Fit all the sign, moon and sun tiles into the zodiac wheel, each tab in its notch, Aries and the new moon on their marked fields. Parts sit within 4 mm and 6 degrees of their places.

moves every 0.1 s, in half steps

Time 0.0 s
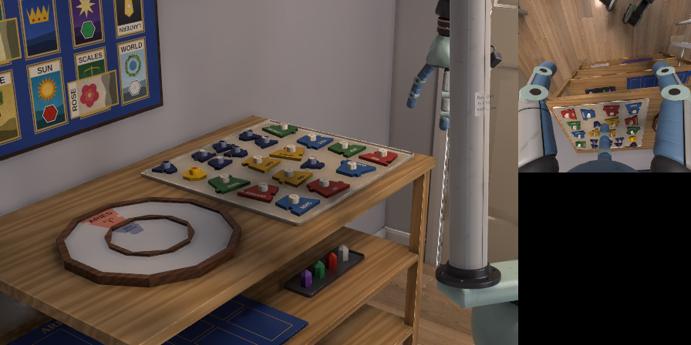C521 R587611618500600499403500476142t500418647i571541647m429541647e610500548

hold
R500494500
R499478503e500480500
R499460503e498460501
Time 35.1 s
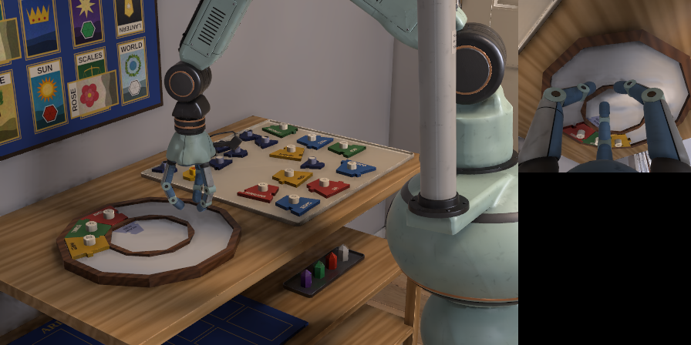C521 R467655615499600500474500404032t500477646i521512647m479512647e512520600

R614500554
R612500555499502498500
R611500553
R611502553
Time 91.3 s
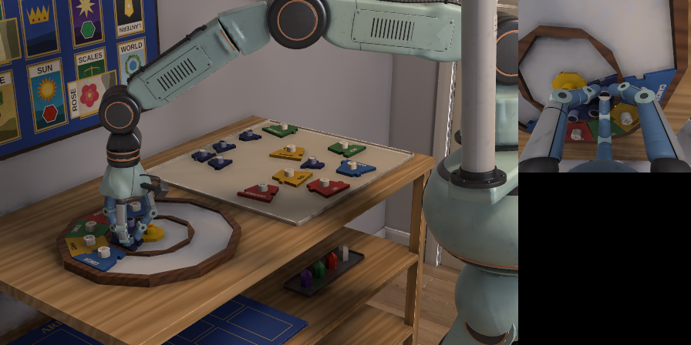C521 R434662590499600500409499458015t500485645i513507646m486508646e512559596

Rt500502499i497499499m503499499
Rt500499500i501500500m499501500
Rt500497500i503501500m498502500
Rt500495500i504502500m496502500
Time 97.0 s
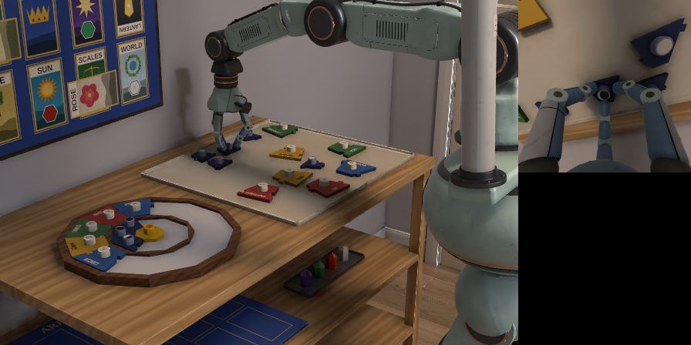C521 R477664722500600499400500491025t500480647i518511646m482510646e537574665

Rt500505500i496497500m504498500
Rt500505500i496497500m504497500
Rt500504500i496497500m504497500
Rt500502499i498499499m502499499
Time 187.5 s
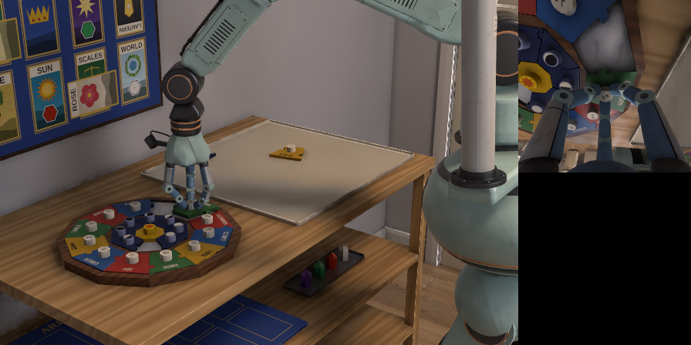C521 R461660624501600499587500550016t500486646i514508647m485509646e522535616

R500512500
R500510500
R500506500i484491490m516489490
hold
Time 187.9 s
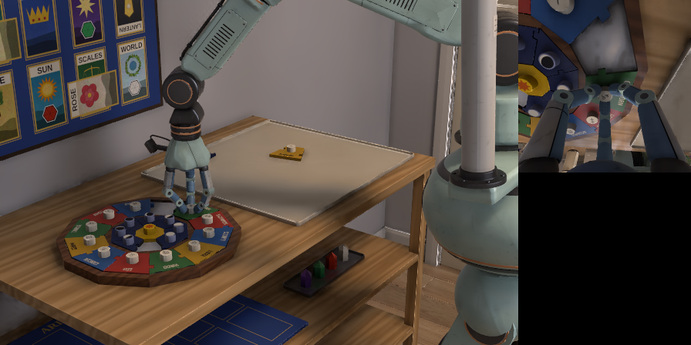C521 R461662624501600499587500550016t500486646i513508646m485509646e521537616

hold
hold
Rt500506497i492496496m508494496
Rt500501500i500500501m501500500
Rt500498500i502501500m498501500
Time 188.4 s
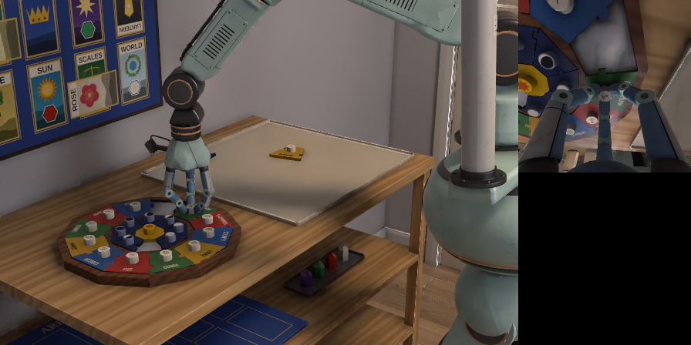C521 R461662624501600499587500550017t500485647i514508647m484509647e521537616

Rt500496500i503502500m497502500
Rt500492499i506503499m494503499
Rt500493500
Rt500496500m498501500
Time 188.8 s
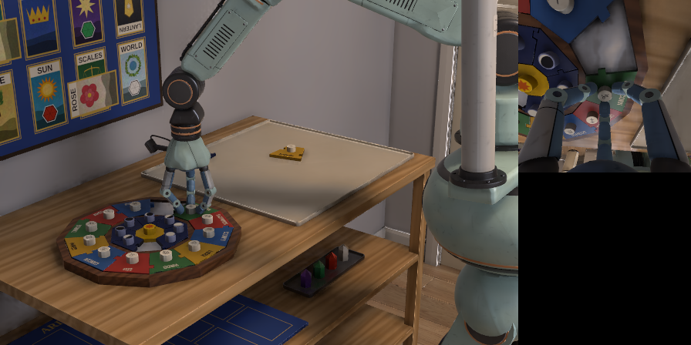C521 R461662624501600499587500550030t500477646i519511646m479512646e521536616

hold
R500496500
R500492500
R504484507
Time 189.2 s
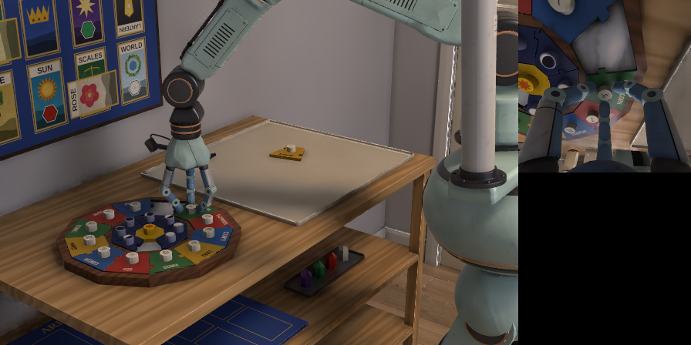C521 R461661624501600499587500550032t500476646i521512646m479512646e521536616

R511476517
R524474539
R541476566
R552482588
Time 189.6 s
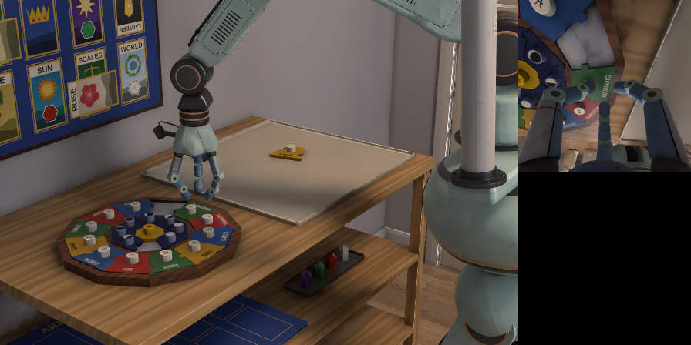C521 R466656632500600499587500550032t500476646i521512646m479512646e525530621

R560490600
R565496604
R565500604
R565500604
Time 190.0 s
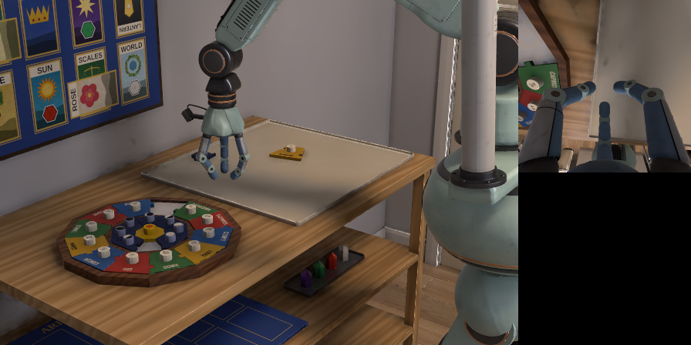C521 R479654654500600499587501550032t500476646i521512646m479512646e532526633

R565500604
R563500605
R562500603
R565500604502502499500
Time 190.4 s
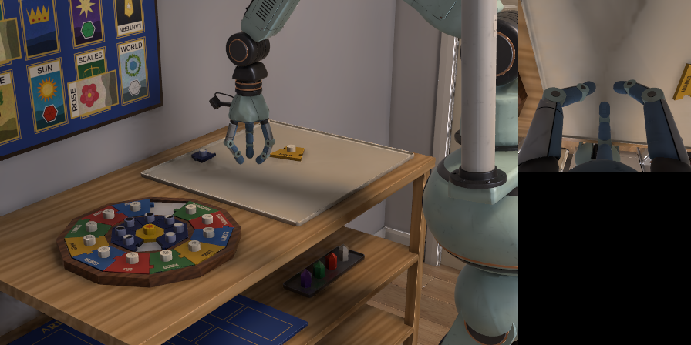C521 R493654677500600498587501550032t500476646i521512646m479512646e540525646

R565500604
R565500604502500499500
R565502604
R559504598
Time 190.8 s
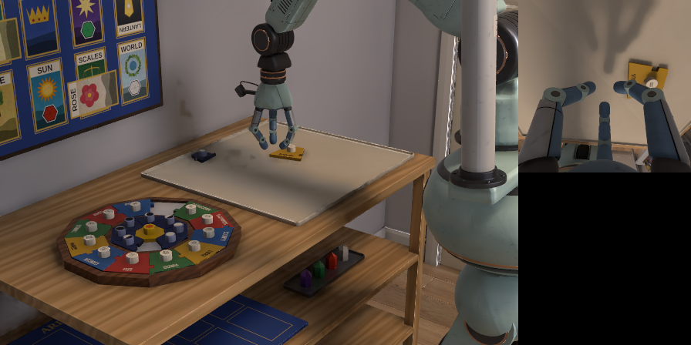C521 R507655700500600499587500550032t500476646i521512646m479512646e548528658

R553510589
R543514570
R528516544
R513516520
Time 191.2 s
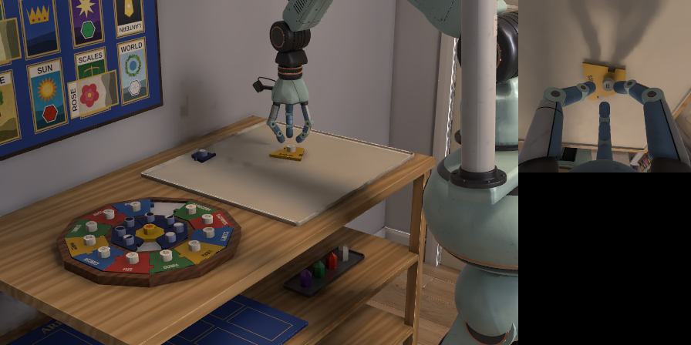C521 R516657715500600499587500549032t500476646i521512646m479512646e553533666

R503512505
R501508502
hold
hold
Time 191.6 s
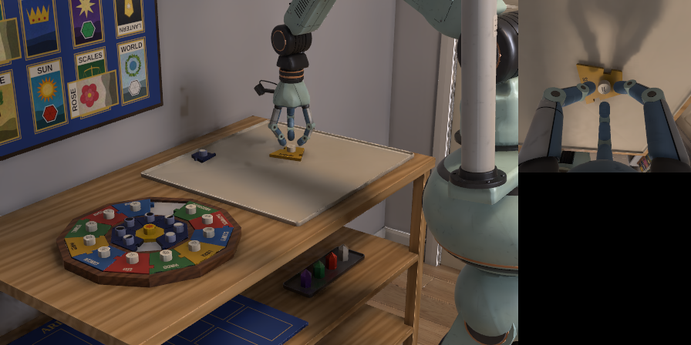C521 R517659716500600499587500549032t500476646i521512646m479512646e553535667

hold
R499516498
R499530498
R498524501
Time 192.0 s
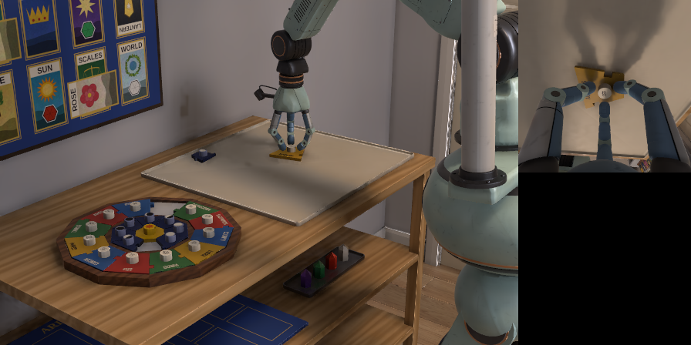C521 R517663716501600499587500549032t500476646i521512646m479512646e552537667

hold
hold
hold
Rt500510500i491495500m509495500
Rt500503499i496498499m504498499
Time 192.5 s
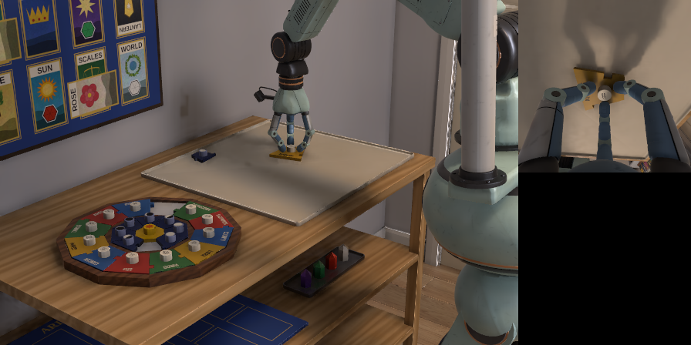C521 R517663716500600499587500549028t500479647i519511647m481511647e552538668

Rt500503500i497499500m503498500
Rt500504500i496498500m504498500
Rt500504501i497498501m503498501
Rt500499500i499499500m501499500
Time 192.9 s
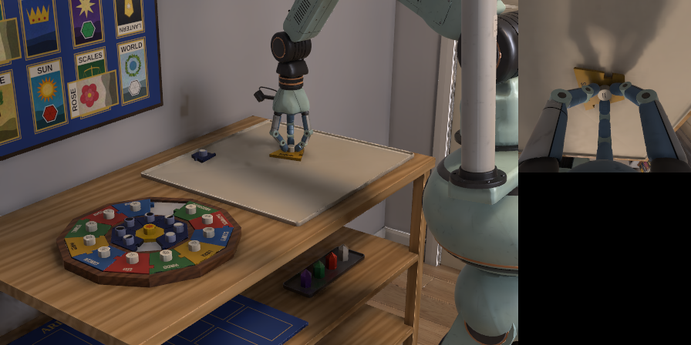C521 R517663716500600499587500549019t500483647i515509647m485509647e552538668

Rt500504497i494496496m506496496
Rt500510495i488493493m512493493
Rt500514494i484492491m516491491
hold
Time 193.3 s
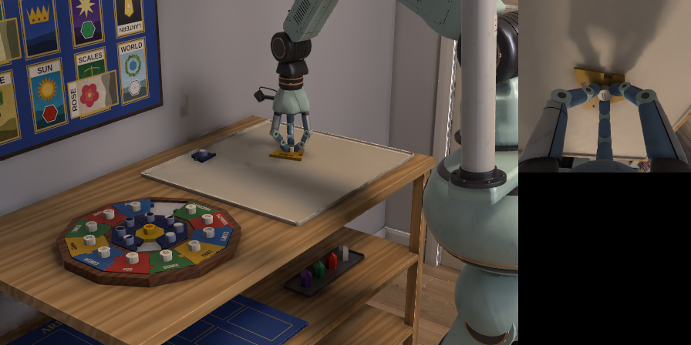C521 R517664716500600499587500549016t500484646i514508646m486508646e552538668

R500494500t500512494
R500486500i485491491
R497474495500494500500
R492462486500486500500
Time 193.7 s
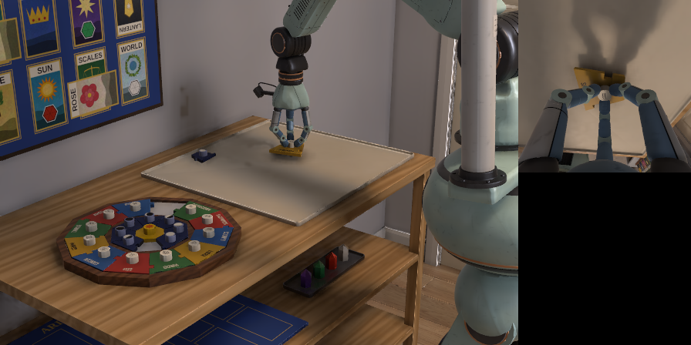C521 R516659715500600499585500552016t500484646i514508646m486508646e553535667

R477456470500468500500
R459460450500444500500
R445470435500426500500
R439484425499416498500
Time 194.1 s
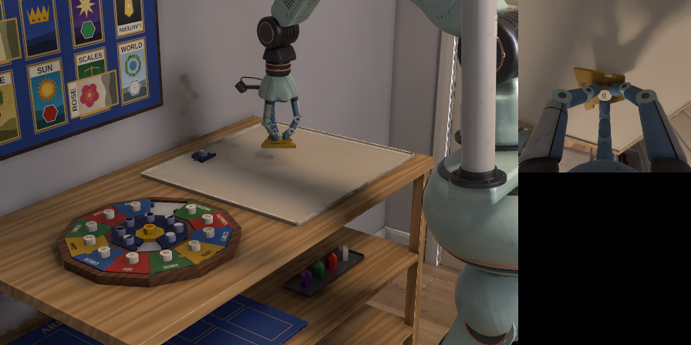C521 R507652704500600500554500584016t500484646i514508646m486508646e550528659

R438496423499412498500
R436498424498412501500
R435498423498412501500
R438500423500412500500
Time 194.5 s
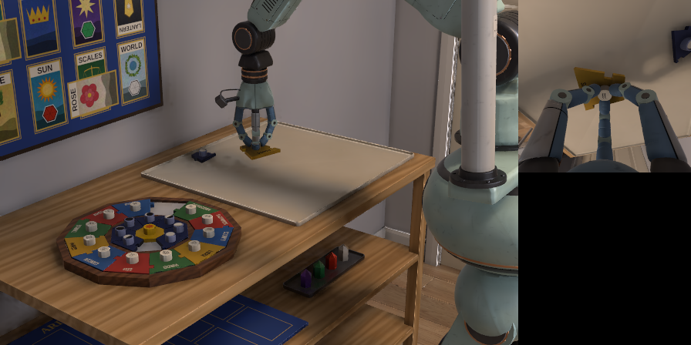C521 R493651687501600500489500599016t500484646i514508646m486508646e542527650

R438502423500412500500
R436500424498412501500
R435500423498410501500
R438500423500412500500
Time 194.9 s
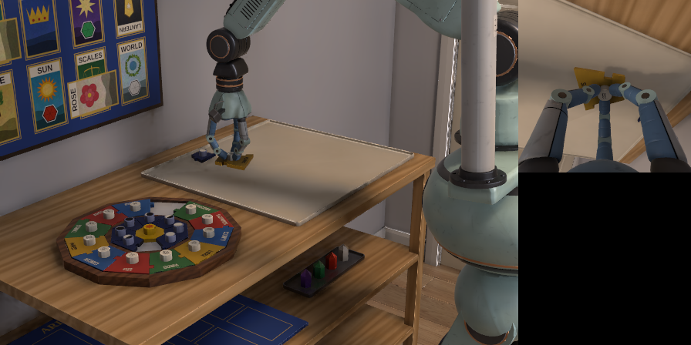C521 R480652670500600500429500571016t500484646i514508646m486508646e535528641

R437500421500410500500
R435500423500410500500
R438500423499414498500
R435500423498412501500
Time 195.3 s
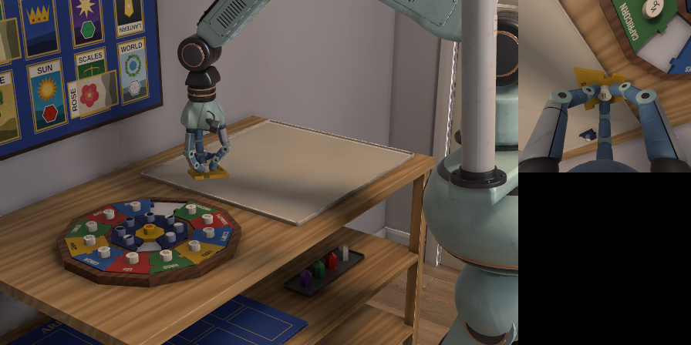C521 R466651652501600500401501511016t500484646i514508646m486508646e528531632

R438500423498412501500
R437500421500410500500
R440506427500416500500
R443514432500422500500
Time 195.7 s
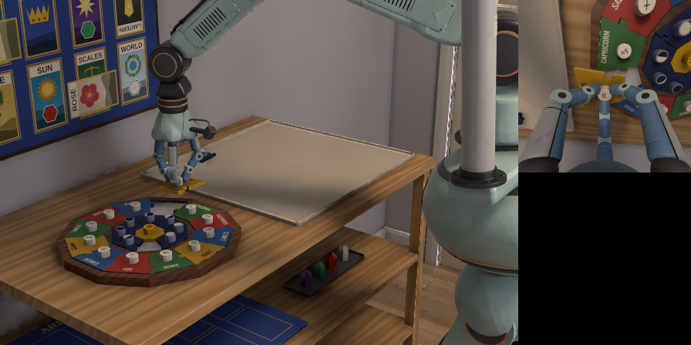C521 R452652636501600500414501448016t500484646i514508646m486508646e522538622

R459520450498440501500
R474524469498462501500
R488524484500482500500
R495518496501494502500
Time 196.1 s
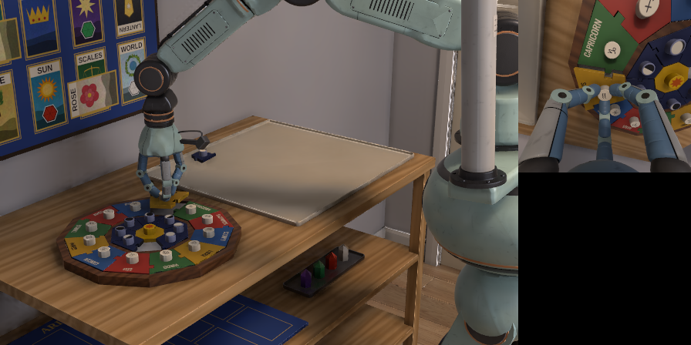C521 R447657630501600500430501428016t500484646i514508646m486508646e518545618

R499510498
hold
hold
hold
R501504502
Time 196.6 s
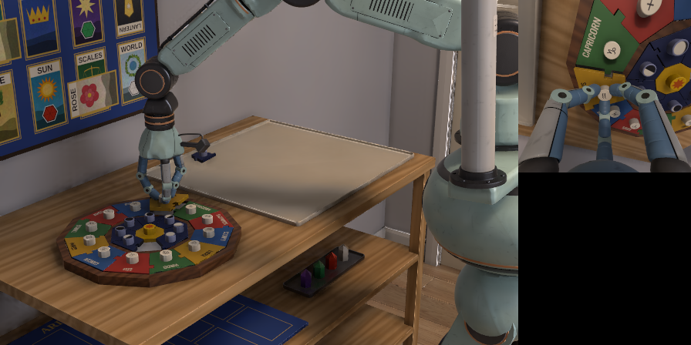C521 R447658629500600500430500428016t500484646i514508646m486508646e518545618

R501506502
R501510502
R500512500
R500514500
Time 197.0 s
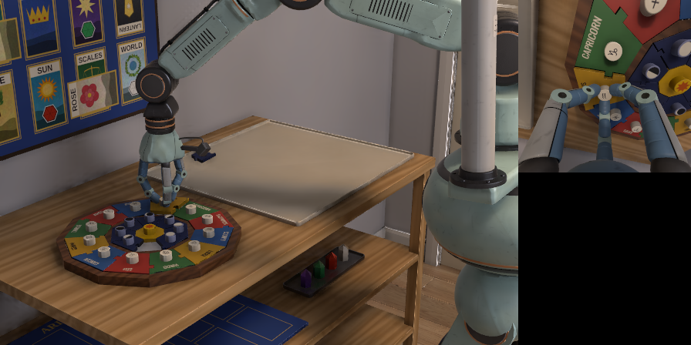C521 R447661630500600500430500429016t500484646i514508646m486508646e517547618

R502512499
hold
R500500500
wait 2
Rt500508496i489493494m512493494
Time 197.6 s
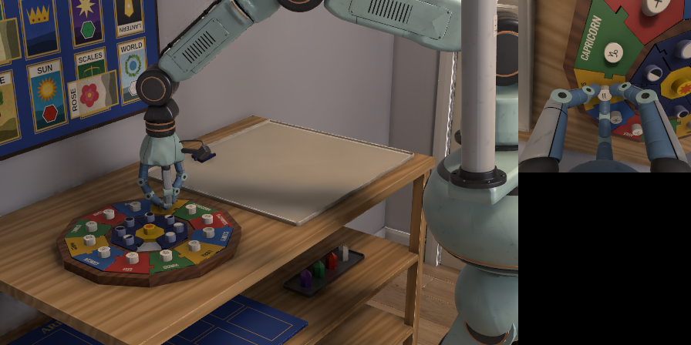C521 R447662630500600500430500429016t500484646i514508646m486508646e517548618

Rt500503499i496498498m504498498
R500500500t500499500i501501500m499501500
Rt500497500i503502500m497502500
Rt500495500i504502500m496502500
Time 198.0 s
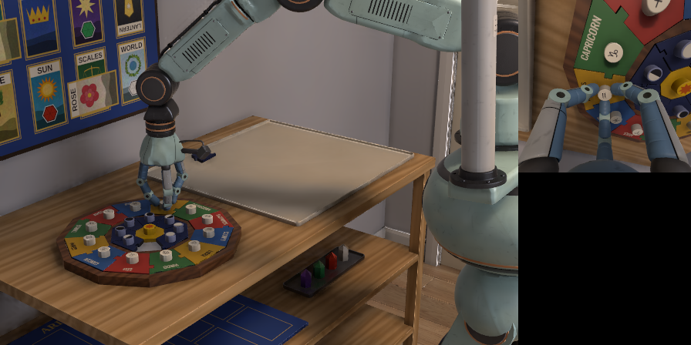C521 R447662630500600500430500429022t500481646i516510646m484510646e517548618

Rt500494500i505503500m495503500
Ri504502500m496502500
hold
hold
R500494500
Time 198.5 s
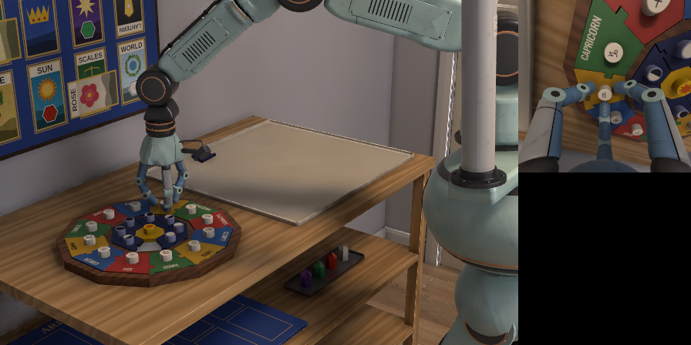C521 R447662630500600500430500429032t500476646i520512646m479512646e517548618

R501486502
R501480506
R503476517
R510474546501500502500
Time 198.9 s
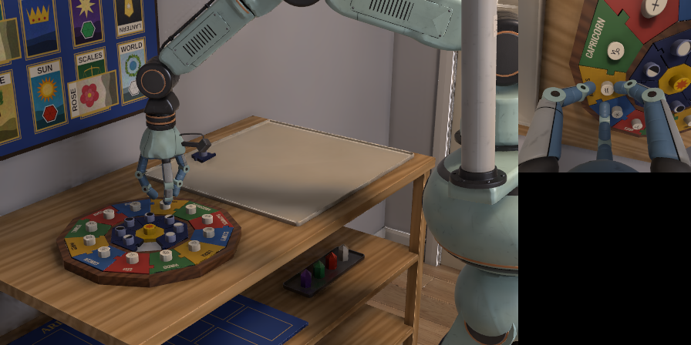C521 R448658631500600500430500429032t500476646i521512646m479512646e518545619

R515476578
R520484603501500502500
R523494620
R524498626501500502500
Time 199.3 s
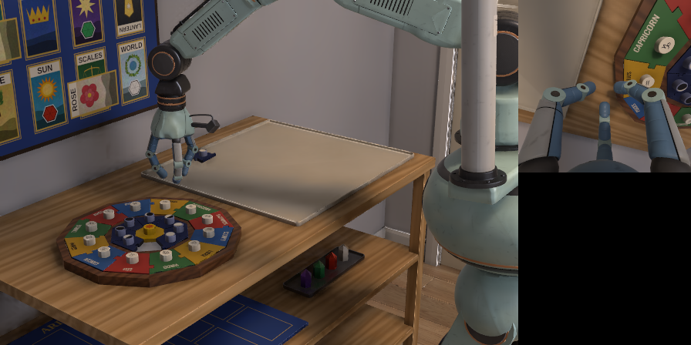C521 R452654652499600500430499429032t500476646i521512646m479512646e522543629

R525500628502500503500
R525500628
R524500626501500502500
R524500629502500503500
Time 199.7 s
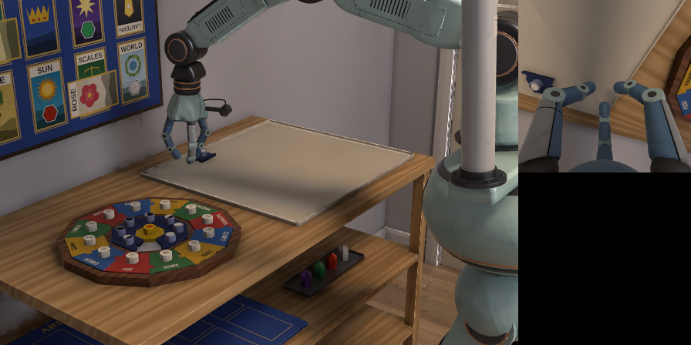C521 R457654680497600501430498429032t500476646i521512646m479512646e526549643

R524504626
R523508616501500502500
R519514599499500503500
R513518567
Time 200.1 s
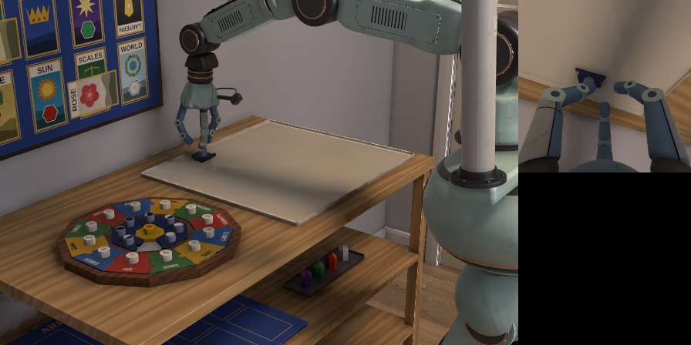C521 R461656705495600500430497428032t500476646i521512646m479512646e530564656

R508520540
R501516516503500501500
R500512504
hold
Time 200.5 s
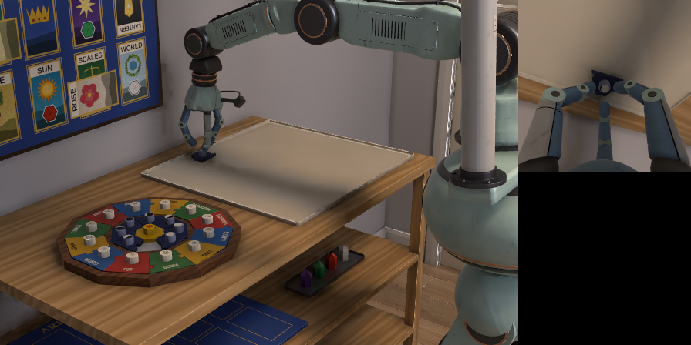C521 R462659711494600501430497428032t500476646i521512646m479512646e531572658

R500502500
hold
hold
R499504498
R497510499
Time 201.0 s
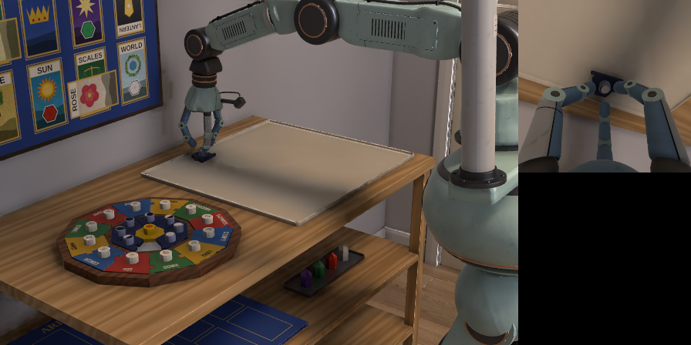C521 R462660710494600501430497428032t500476646i521512646m479512646e531572658

R498518501
R503522501
R514516496500500496500
R526504493497500492500
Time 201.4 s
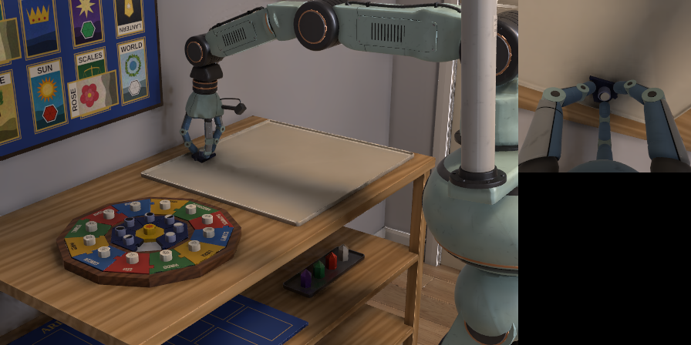C521 R464664710496600501430498428032t500476646i521512646m479512646e531574658

R526498493497500492500
R518498496499500494500
R502500499
R489504502
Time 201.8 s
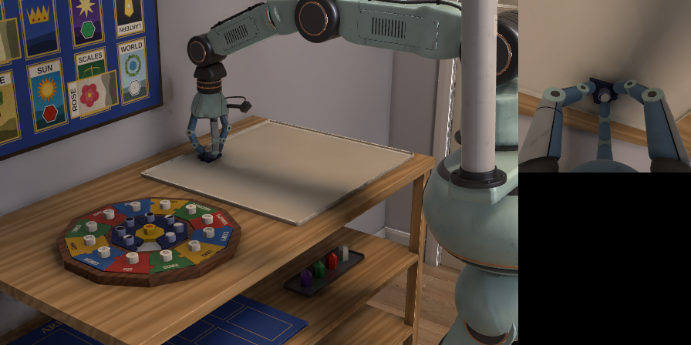C521 R467663709500600500430500428032t500476646i521512646m479512646e532572658

hold
hold
hold
hold
Rt500505500i496497500m504497500
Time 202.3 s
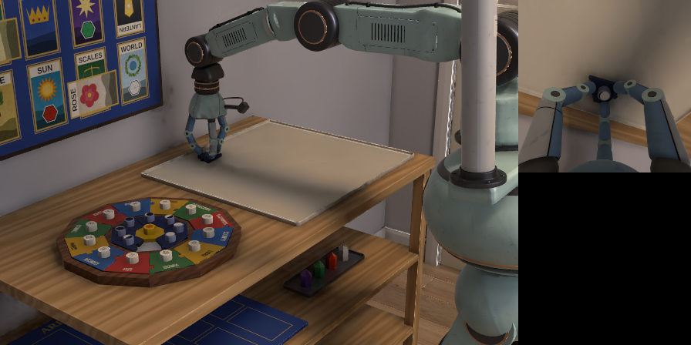C521 R466664709500600500430500428032t500476646i521512646m479512646e531575658

Rt500502500i499499500m501499500
Rt500505498i494496497m507496497
Rt500504500i497498500m504498500
Ri498499501
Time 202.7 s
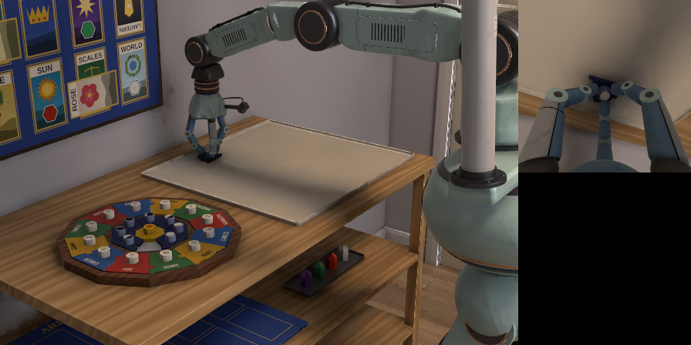C521 R466664709500600500430500428020t500482645i516509645m484509645e531575658

Rt500502501i499500502m501499502
Rt500504501i497499501m503498501
Ri496498500m504498500
Rt500503499i496498498m505498498
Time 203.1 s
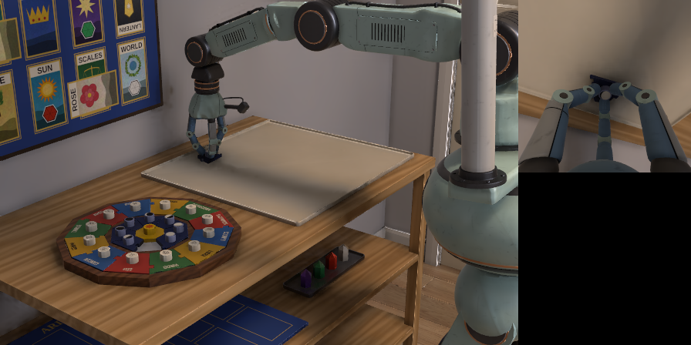C521 R466664710500600500430500428017t500484647i515509647m486508647e531575658

Rt500507495i490494494m510494494
R500498500t500510494i487492492m513492492
R500490500m513492492
R499480498t500511495i486492492m514492492
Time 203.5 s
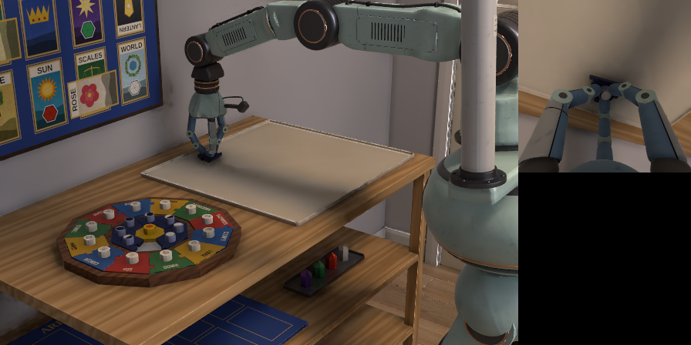C521 R466663710500600500430500428014t500485646i514508646m487507646e531574658

R497468488500504500500t500511494m515492491
R493458469500508500500i485492491
R489456436499512498500
R484462406499518498500
